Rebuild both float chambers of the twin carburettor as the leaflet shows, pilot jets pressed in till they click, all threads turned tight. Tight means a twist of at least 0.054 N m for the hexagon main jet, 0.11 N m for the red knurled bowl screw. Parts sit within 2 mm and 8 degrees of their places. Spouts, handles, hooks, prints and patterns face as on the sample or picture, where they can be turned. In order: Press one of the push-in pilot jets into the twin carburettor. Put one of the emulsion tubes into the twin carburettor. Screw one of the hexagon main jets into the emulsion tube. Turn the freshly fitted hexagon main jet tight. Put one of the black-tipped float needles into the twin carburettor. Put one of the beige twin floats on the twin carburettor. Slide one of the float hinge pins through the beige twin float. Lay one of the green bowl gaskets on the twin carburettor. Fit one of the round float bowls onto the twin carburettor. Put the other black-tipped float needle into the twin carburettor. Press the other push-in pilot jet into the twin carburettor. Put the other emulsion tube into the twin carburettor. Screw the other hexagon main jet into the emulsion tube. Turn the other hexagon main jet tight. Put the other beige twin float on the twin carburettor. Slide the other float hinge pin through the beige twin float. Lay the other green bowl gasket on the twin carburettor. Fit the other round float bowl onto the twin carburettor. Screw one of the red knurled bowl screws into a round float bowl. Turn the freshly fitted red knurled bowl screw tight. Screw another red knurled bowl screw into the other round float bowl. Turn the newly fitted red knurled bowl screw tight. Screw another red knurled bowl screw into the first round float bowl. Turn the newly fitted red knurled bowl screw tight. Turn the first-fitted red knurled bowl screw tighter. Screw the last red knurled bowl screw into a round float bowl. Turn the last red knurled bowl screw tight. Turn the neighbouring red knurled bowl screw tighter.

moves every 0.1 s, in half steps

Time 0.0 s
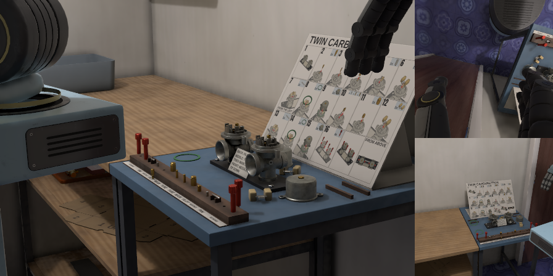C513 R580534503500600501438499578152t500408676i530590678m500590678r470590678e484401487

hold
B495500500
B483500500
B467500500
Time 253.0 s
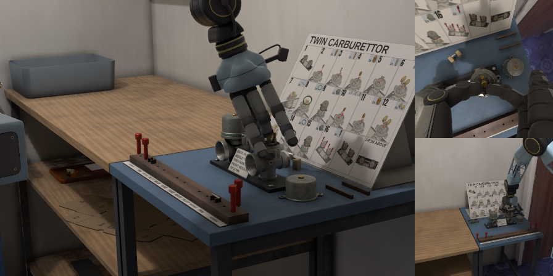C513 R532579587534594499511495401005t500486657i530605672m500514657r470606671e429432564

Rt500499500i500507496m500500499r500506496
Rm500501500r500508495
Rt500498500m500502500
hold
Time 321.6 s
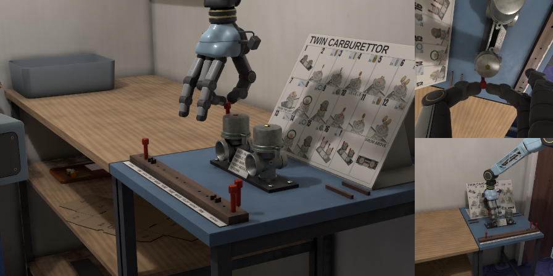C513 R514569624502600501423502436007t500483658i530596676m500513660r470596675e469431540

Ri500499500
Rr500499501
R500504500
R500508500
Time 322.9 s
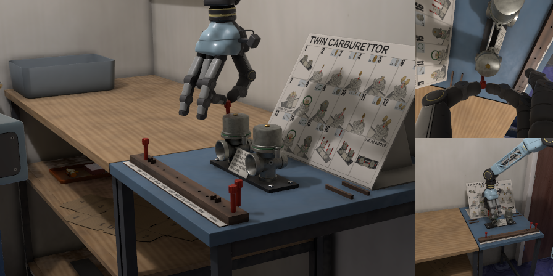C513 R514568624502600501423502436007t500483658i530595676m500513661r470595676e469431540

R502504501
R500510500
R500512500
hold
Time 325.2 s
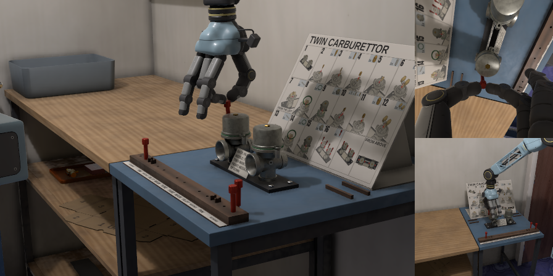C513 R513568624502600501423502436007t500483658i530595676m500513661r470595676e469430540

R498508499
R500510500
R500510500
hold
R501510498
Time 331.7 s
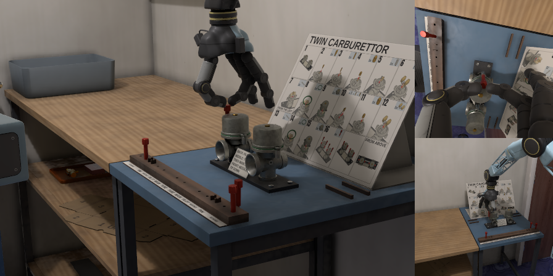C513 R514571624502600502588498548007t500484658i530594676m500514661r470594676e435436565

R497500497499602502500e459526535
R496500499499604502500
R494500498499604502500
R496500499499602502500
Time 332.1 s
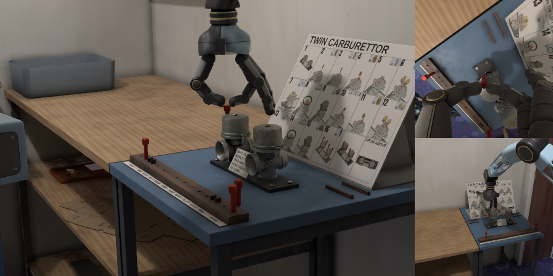C513 R514571624501600500598499480007t500484658i530594676m500514661r470594676e428441571

R497500497499602502500
R496500499499602502500e468532527
R496500499499602502500
R496500499501602503500
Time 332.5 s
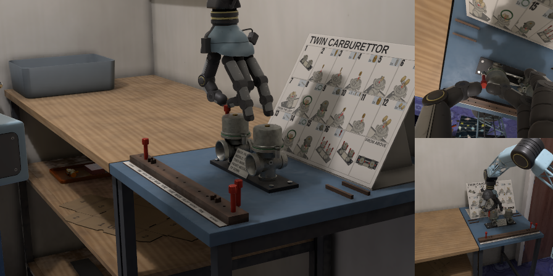C513 R514571624500600499562499421007t500484658i530594676m500514661r470594676e423447577

R497500497502600501500e472528522
R497500497502600501500
R496500499500598500500
R496498499499594502500
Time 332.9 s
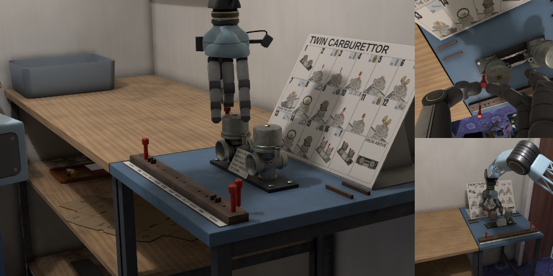C513 R514571623499600500498500400007t500483658i530594676m500513661r470594676e418452581

R496498499500564500500e481520515
R498500499500530500500
hold
hold
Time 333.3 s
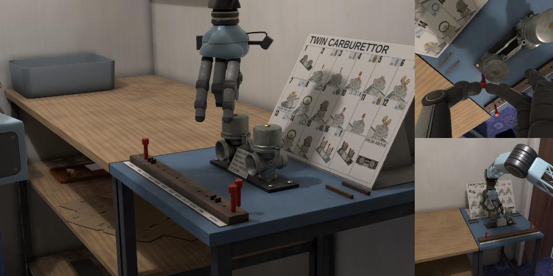C513 R514571623499600500469500405007t500483658i530594676m500513661r470594676e416455583

R498498499500496500500t500507496m500489494
R498496499500488500500t500503499m500495498
R498494499500458500500t500499500m500501500
R498492499500424500500e516474484
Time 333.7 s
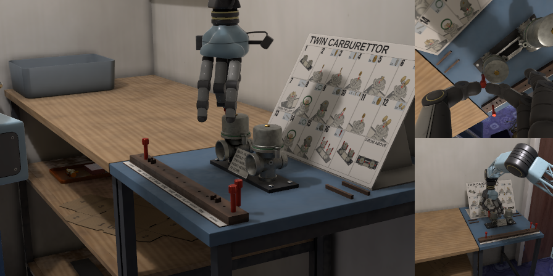C513 R514571623499600500480500402007t500483658i530594676m500513661r470594676e416454582

R498492499500404500500t500499500e521468480
R500496500500402500500t500498500m500502500e524470478
R500498500500402500500t500498500i500514493m500503500r500515492
R501498498500402500500t500499500i500520489r500517491
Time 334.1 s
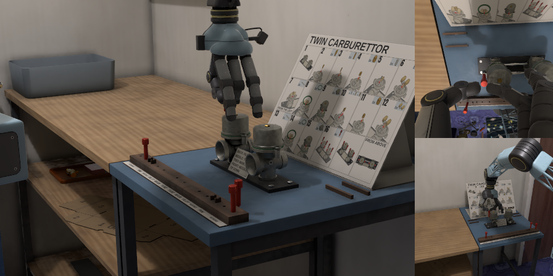C513 R514570624499600500545500411010t500481658i530597675m500515661r470597675e421447578

R501498498502402501500m500502499r500517490e529472476
R500500500502402501500i500515490r500516489
R500500500500402500500i500511492r500514490
R500500500500402500500i500510492r500510492
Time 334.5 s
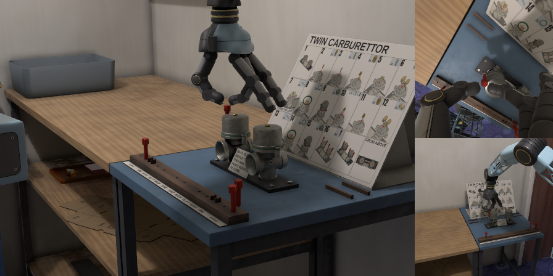C513 R514570624499600500592501460013t500481658i530618662m500517660r470620661e427442573

R501500498500400500500
R500500500500398500500r500502498e531478474
R500498500500398500500r500504496
R500498500500398500500
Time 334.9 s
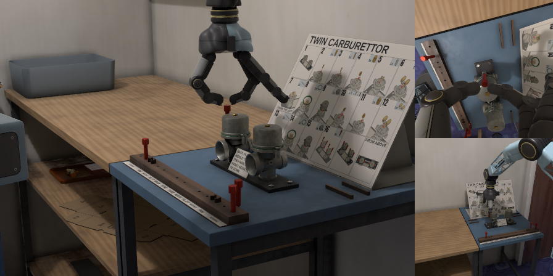C513 R514570624499600500598501520013t500481658i530624657m500517660r470621660e434437567

R501500498500400500500
R500500500502400501500e531484474
R500500500500398500500
R500500500500398500500
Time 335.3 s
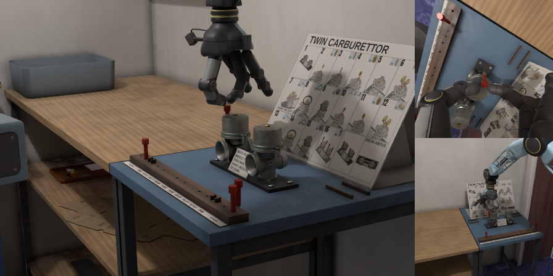C513 R514570624499600500554500584013t500481658i530624657m500517660r470622660e440434562

R500500500500398500500
R501498498500398500500
R501500498500398500500
R500500500500398500500e533492475
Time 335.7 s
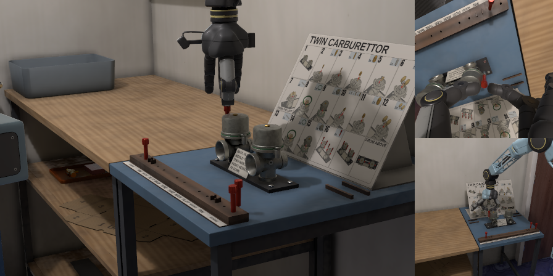C513 R514570624500600500485500599013t500481658i530624657m500517660r470622660e448432556

R500500500500396500500
R500500500500394500500
R500500500500394500500
R500500500500394500500e535498476
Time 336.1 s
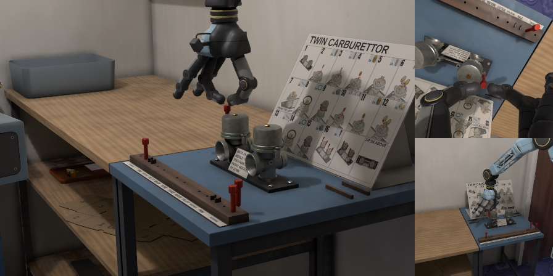C513 R514570624500600500423500563013t500481658i530624657m500517660r470622660e456431551

R500500500500392500500
R500502500499392502500
R503506499499394502500
R500508500500404500500
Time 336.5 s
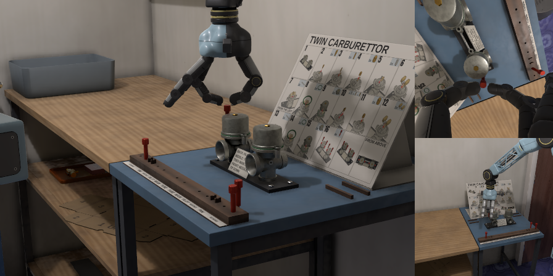C513 R514570624499600500400499493013t500481658i530624657m500517660r470622660e464431546

R498506499500440500500
R498502499500476500500
hold
hold
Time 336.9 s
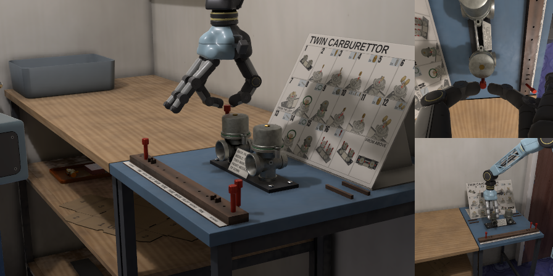C513 R513571624499600500406499467013t500481658i530624657m500517660r470622660e467432544

R500498500r500503497
R500498500500504500500t500504500m500496500e492498504
R500498500500508500500t500505500m500495500e490498505
R500500500500520500500t500505500m500495500
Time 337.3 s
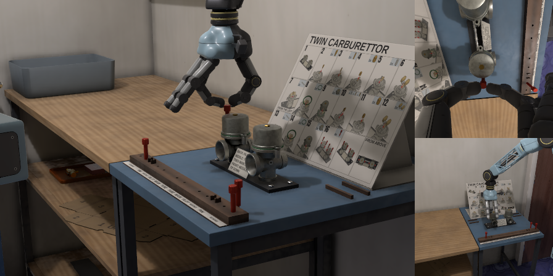C513 R513570624499600500405499470007t500483659i530624657m500514660r470621660e466432544

R500500500500536500500t500499499m500495500
R498500499500564500500t500502498m500496498r500503497
R498500499500588500500t500509494i500495505m500485491r500500499
R501500498500602500500t500516490i500493506m500478484r500497503
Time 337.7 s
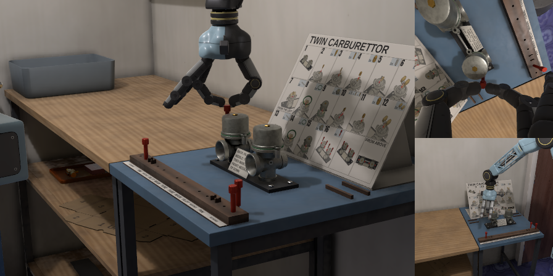C513 R513571624499600500400499509007t500482658i530624658m500513660r470620661e462431547

R501500498500604500500t500518488i500493506m500474481r500494505e459500529
R501500498500604500500t500519488i500490508m500473481r500494505
R499500497500602500500i500494505r500493505
R499500497500602500500i500495503r500494504
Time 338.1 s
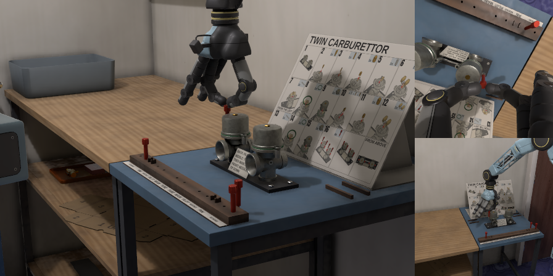C513 R514571624499600500438499578006t500483659i530611668m500513661r470611668e454432552

R499500497500604500500r500496503
R499500497500604500500t500518488i500496502m500472480r500495503e459506529
R499500496500604500500i500494504
R497500497500602500500i500493504r500498501
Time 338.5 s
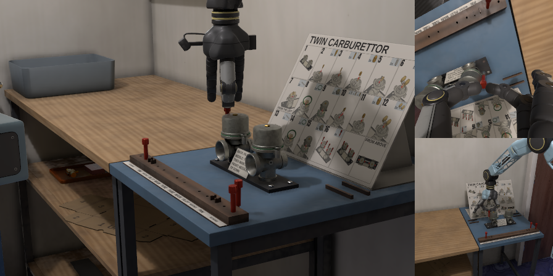C513 R514571624499600500505500600006t500484659i530605672m500513661r470605672e447433558

R497500497500602500500r500497501
R497500497500604500500e459514531
R497500497500604500500i500497501r500496502
R497500497500604500500i500497501r500494503
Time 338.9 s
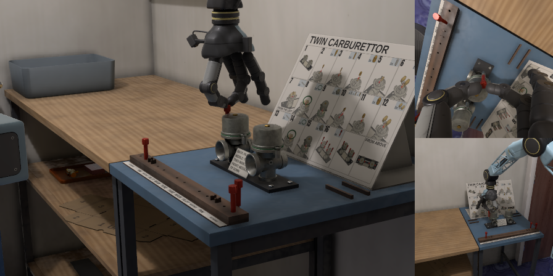C513 R514571624499600501570500571006t500484659i530599674m500514661r470602673e440435563

R497500497499602502500
R497500497499602502500i500496501e463520530
R497500497497602501500t500517488r500497501
R497502497498604499500
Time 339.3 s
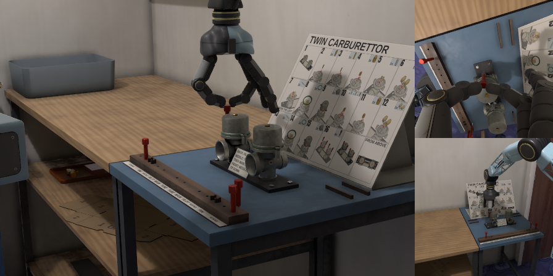C513 R514571624499600500600501508006t500484659i530595676m500514661r470596676e433439569

R497502497498602499500i500499501m500472479r500497501
R496502499500600500500
R496502499500600500500e464528528
R496502499500600500500
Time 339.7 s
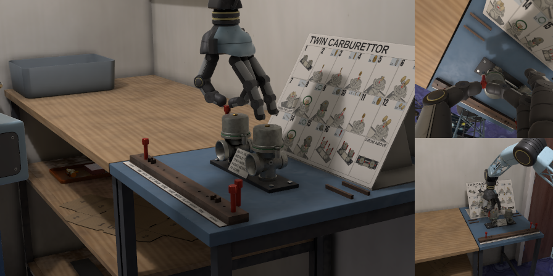C513 R515571624499600501581501441006t500484659i530594676m500513661r470595676e427443574

R496502499497598501500
R496502499499596502500
R496502499500596500500e469532526
R496502499500596500500
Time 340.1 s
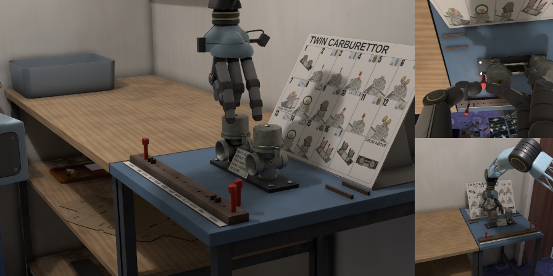C513 R515571623499600501526501403006t500484659i530594677m500513661r470595676e421449578

R498502499497596501500
R498502499499594502500e476534524
R498502499500572500500
R498502499500536500500
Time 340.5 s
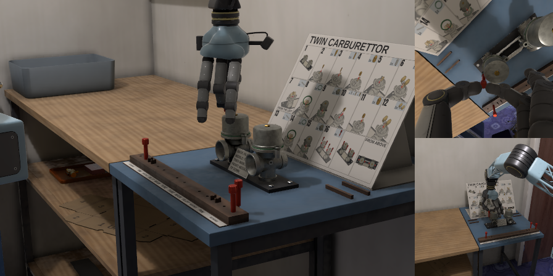C513 R514571623500600501470501405006t500484659i530594677m500513661r470595676e416455583

hold
hold
R498500499498496499500t500513492m500479486
R498498499498488499500t500504498m500493497
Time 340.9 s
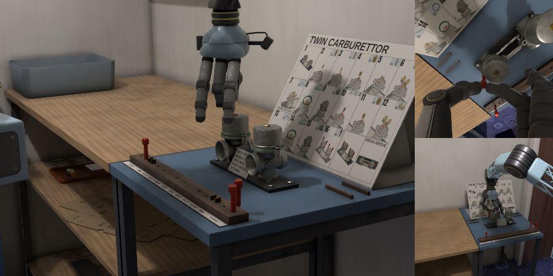C513 R514571623500600500470500405006t500484659i530594677m500513661r470595676e415455583

R498496499500456500500t500499500m500501500
R498494499500424500500
R500494500500404500500t500499500e524468478
R500496500500400500500t500498500m500502500
